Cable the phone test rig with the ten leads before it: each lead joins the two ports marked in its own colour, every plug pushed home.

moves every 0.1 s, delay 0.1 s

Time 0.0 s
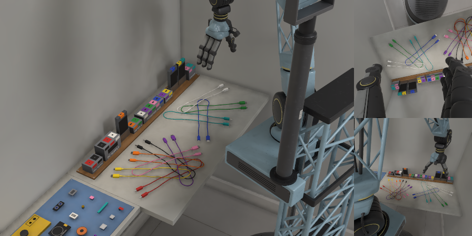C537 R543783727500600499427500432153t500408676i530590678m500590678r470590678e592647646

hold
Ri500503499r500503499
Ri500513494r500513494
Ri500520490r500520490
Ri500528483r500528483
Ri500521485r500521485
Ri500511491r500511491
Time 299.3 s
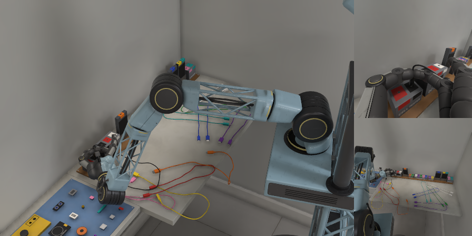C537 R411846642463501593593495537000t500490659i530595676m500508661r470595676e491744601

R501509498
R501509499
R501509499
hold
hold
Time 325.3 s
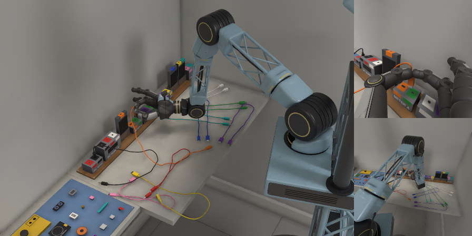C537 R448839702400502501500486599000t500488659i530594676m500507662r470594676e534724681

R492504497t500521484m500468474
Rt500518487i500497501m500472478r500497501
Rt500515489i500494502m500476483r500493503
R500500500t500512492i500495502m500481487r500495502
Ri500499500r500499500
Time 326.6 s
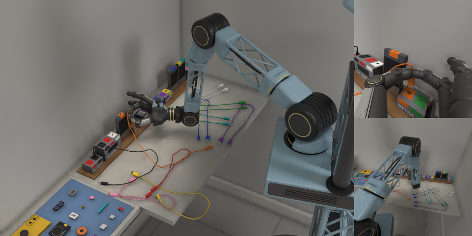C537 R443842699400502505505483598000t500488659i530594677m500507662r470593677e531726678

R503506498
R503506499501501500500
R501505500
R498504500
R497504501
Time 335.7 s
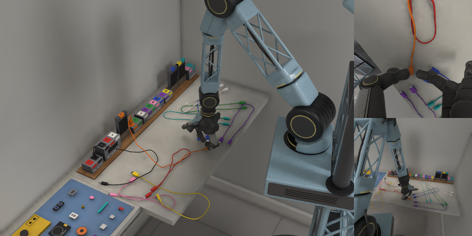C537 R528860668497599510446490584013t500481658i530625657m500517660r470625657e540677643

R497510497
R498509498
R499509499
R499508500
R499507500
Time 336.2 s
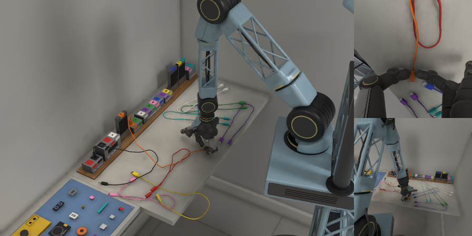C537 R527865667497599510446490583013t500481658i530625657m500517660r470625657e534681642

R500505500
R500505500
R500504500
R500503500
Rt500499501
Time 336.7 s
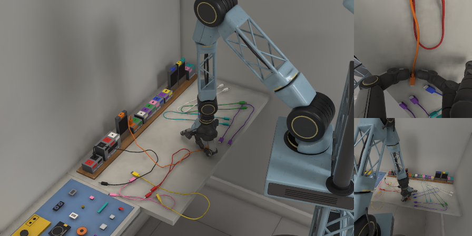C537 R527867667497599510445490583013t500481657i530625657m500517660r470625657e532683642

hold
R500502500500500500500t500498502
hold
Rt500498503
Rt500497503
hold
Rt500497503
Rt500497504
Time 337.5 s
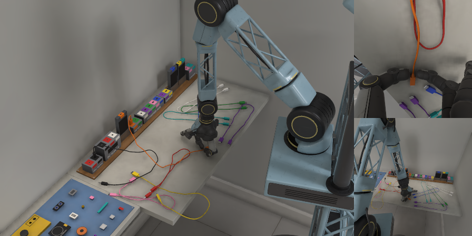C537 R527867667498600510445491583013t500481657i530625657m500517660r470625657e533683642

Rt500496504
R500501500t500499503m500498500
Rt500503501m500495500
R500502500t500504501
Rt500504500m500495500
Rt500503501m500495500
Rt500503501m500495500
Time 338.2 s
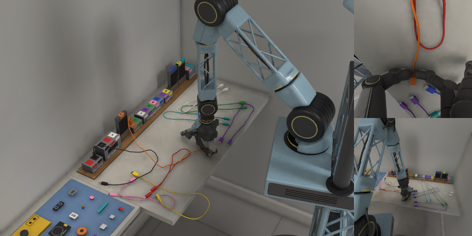C537 R527867666498600510445491583002t500486657i530625657m500511660r470625657e533683642

Rt500503501m500495500
Rt500503501m500495500
Rt500499500m500499499
Rt500507496i500497503m500487492r500498502
Rt500515490i500493506m500475481r500495505
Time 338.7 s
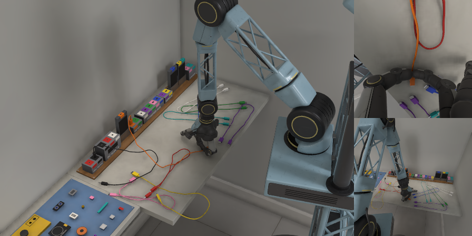C537 R527867666498600510445491583000t500487657i530624657m500508660r470625657e533683642

R500502501t500521486i500493506m500467473r500492507
Ri500492506r500492507
R499499501i500492506m500468474r500492506
R499496501t500518488i500492506m500471477r500492506
R500492500t500516490i500492505m500473480r500493505
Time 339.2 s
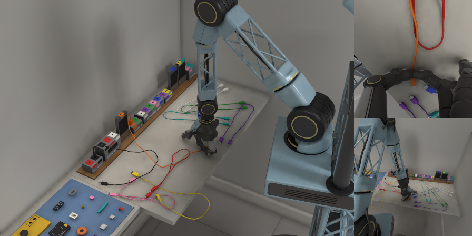C537 R526867667498599510445491583000t500488657i530612667m500507661r470613667e533683642

R501490500t500513492i500492505m500477484r500493505
R501487500t500510494i500492505m500482488
R500483500t500508496i500492505m500485491r500498501
R500480500t500506497i500496502m500489493r500502498
R500479500t500504498i500501499m500493496r500506496
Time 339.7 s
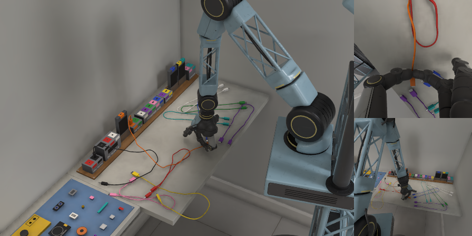C537 R526859667497599510446490583000t500488658i530601674m500507661r470604673e541676642

R501481501i500506496r500510493
R500484500i500507495m500492495r500511492
R500490500t500505497i500506496m500491494
Ri500503498m500490494
Rt500506497r500504497
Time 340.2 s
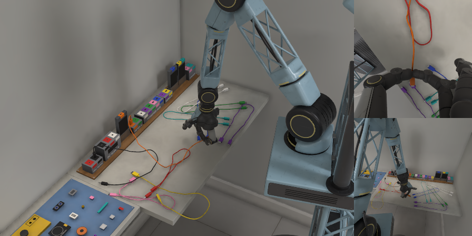C537 R527852667497599510445490583000t500488658i530608669m500507661r470611668e548670642

Ri500499501m500489493
Rt500507496i500498501m500488492r500503498
Ri500497502m500487492
Rt500508496i500497502r500501499
Rt500508495i500497502m500486491r500499500
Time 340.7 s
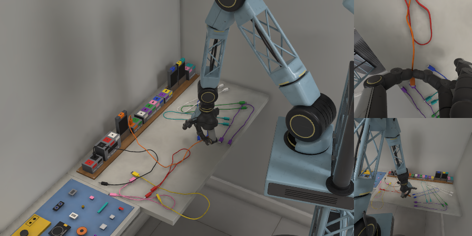C537 R527852667497600510446491583000t500488658i530606670m500507661r470614666e548670642

Ri500496502m500485490r500498501
Rt500509495i500496502m500484490r500495503
R500498500t500509494i500496502m500484489r500492505
R496490501500501501500t500510494i500496502m500483489r500492505
R490479502500503503500i500496502m500482488r500493504
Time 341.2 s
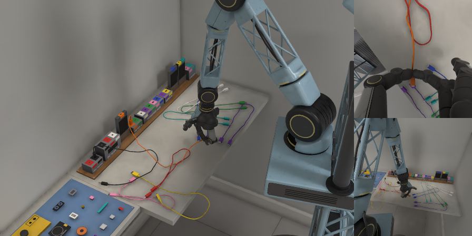C537 R526851667497599510446490584000t500488658i530600673m500507661r470605671e550669642

R477467504500509511500i500496502r500494503
R465460506500516518500t500511493i500497502m500481487
R458461508500520524500i500497501r500496502
R454465508500522527500t500512493i500499501m500480486r500496502
R453470508500522529500t500512492i500501499m500479485r500498501
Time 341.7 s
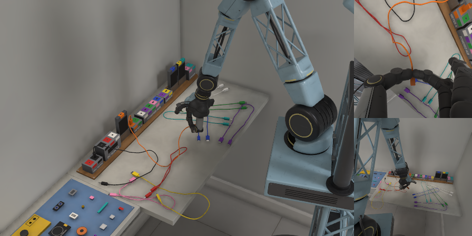C537 R507832670469594515477477595000t500488658i530596676m500507661r470598675e564659638

R454473508500521530500t500513492i500503498m500478485r500501499
R454476508500520531500i500504498m500478484r500503498
R453478509501520532500t500514491i500505498m500477483r500504498
R452481508502518532500i500505498m500476483r500504498
R453484508503517531500m500476482e462526509
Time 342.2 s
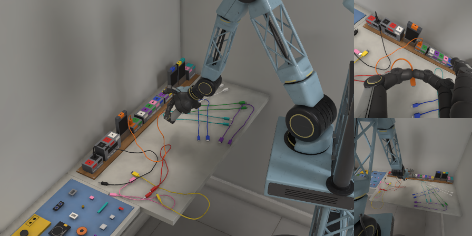C537 R482819675433567533525477594000t500488658i530602673m500507661r470601673e558661636

R453487509503515531500t500515490m500475481r500502499e456534513
R452489509504514532500m500474481
R452492510504511531500t500516489m500474480
R453495509505509529500i500499500m500473480r500499500
R454499511505508527500t500517489m500473479e452556514
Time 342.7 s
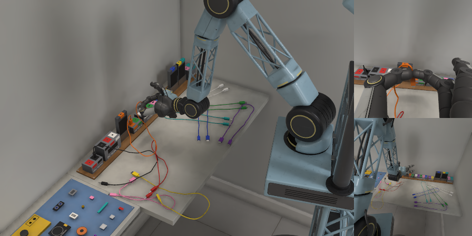C537 R457812680419524553553494584000t500488658i530603672m500507661r470603672e536681644

R453505512505506525500i500499501m500472478r500498501e448558501
R453510512505504521500t500517488i500499501e453558498
R464513509504502514500t500518488i500498501m500471477r500498501e468546501
R479513507t500518487m500470476
R492508504i500498501r500498501
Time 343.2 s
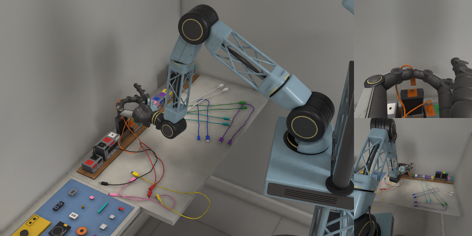C537 R437816686419497559559505581000t500489658i530600674m500507661r470600673e518704645

Rt500519487m500469475
Rt500517488i500496502m500472478r500496502
Rt500514491i500493503m500476483r500492504
Rt500511493m500481487
Rm500481488r500496502
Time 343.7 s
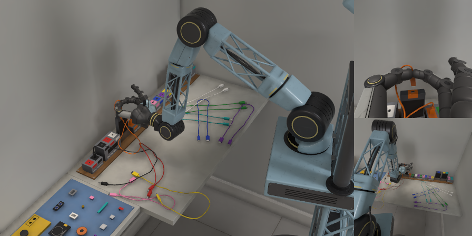C537 R436817686419496559559505581000t500489658i530594676m500507662r470593677e517705645

Rt500510493r500499500
Ri500501500r500501499
Rt500511493r500502499
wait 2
R501503500499497501500
R502505500497495501500
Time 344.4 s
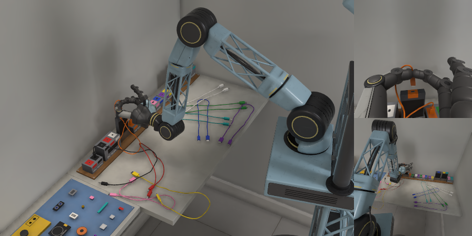C537 R436817686419496559558505581000t500488658i530594677m500507662r470594676e517705646

R503507501497493501500t500512492m500480486
R502506500498493501500t500511493m500481487
R500506501
R498505502499498500500
R498504501
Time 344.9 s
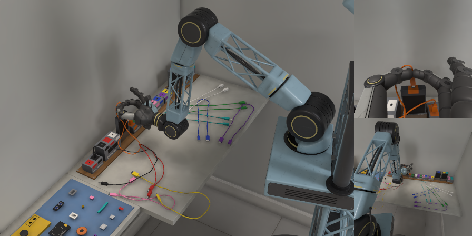C537 R437820686414497551550509586000t500488658i530594677m500507662r470594676e518708649

R498503501
R497503502
R497503501
R499503501t500512492m500480486
R501503500t500514491m500477483
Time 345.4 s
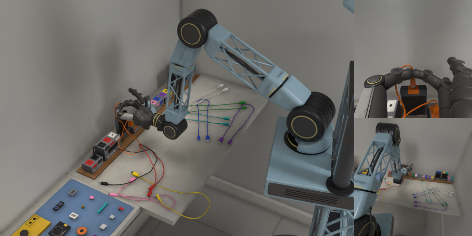C537 R435822687414497550550510586000t500488659i530594677m500507662r470594676e517709650

Rt500516489m500474480
Rt500518487m500471477
Rt500520486m500468474
Rt500522484m500466471
hold
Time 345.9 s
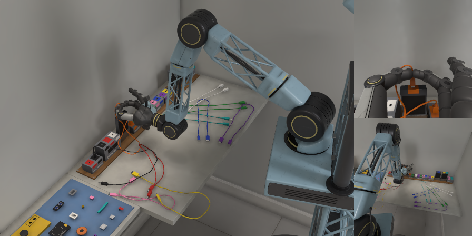C537 R436822687414497550550510586000t500488659i530594677m500507662r470594676e517709650

hold
R501503499
R503503498
R503505498
R501507499
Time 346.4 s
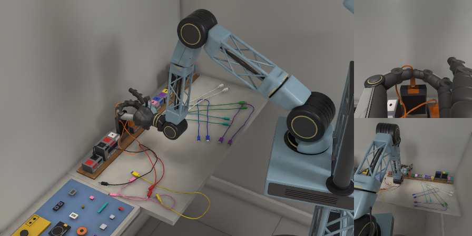C537 R436822686414497550550510586000t500489659i530594677m500507662r470594676e517709650

R501509499
R501509499
R501511499
R501513500
hold
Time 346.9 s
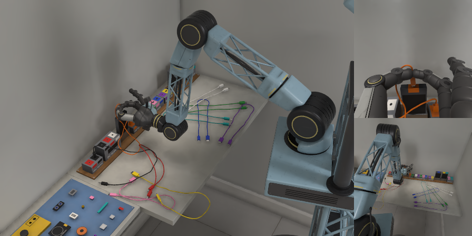C537 R436823686414497550550510586000t500489659i530594677m500507662r470594676e517711650

hold
hold
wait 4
R501511498
R501512498
hold
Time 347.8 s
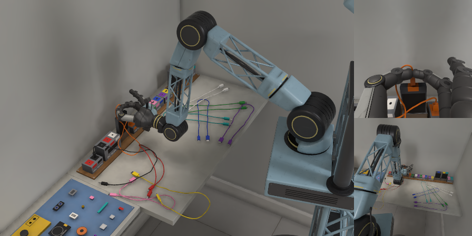C537 R436823686414496550550510586000t500489659i530594677m500507662r470594676e517711651

hold
R501509498
R501507498
R501504499
R501502499
R500501499
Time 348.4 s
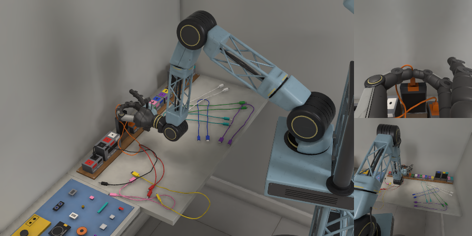C537 R436823686414497550550510586000t500489659i530594677m500507662r470594676e517710650

R500500499
hold
hold
hold
hold
hold
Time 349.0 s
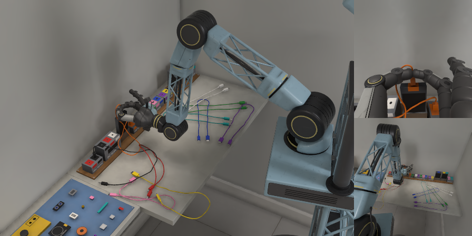C537 R436823686414498550550510586000t500489659i530594677m500507662r470594676e517710650

Rt500520485i500503498m500468473r500503499
Rt500509492i500515492m500483486r500514493
R504500498t500497498i500517491m500502496r500521487
R508500495t500492499i500521487m500510498r500524484
R514499491t500491500i500516489m500511499r500518487
R518497490t500499500i500511491m500503500r500511492
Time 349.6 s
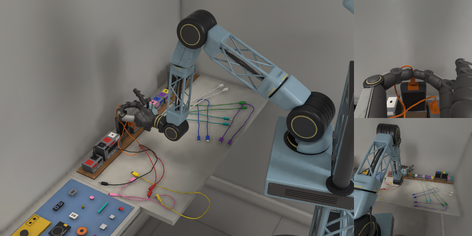C537 R438823685414498550550510586005t500485657i530615665m500512659r470618663e517709650

R522495496499501499500t500499500i500506495m500501500e505489498
R525495505497501496500t500498500i500505496m500501500
R532496516493501488500
R538498526489501482500t500498500
R541500530487501479500
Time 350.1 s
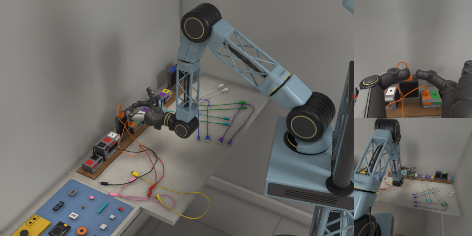C537 R452821687415511551552510585013t500481658i530624658m500517660r470625657e527695651

R539503530487501477500
R536503530487501477500
R535503530488501477500e536461488
R535504531488501477500e531468488
R533505531489500476500
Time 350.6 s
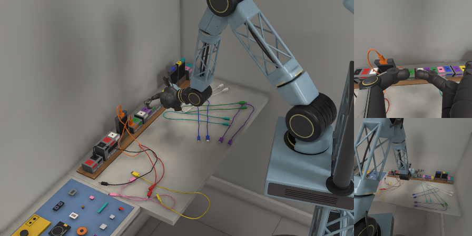C537 R472824703428552546557507582014t500480658i530625657m500517660r470625657e547674649

R534505532491498476500
R534506533492496476500
R531506530494495478500
R526505526496495482500
R523505521497494484500
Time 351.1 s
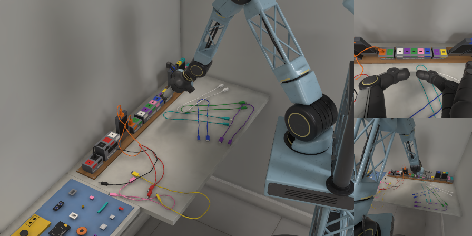C537 R489827719453582534554496584014t500480658i530625657m500517660r470625657e564669657

R521505520497493485500
R522505522497493486500e532510533
R525507525496490485500e530513533
R528508527496488484500e525516532
R530509530495485483500e524520532
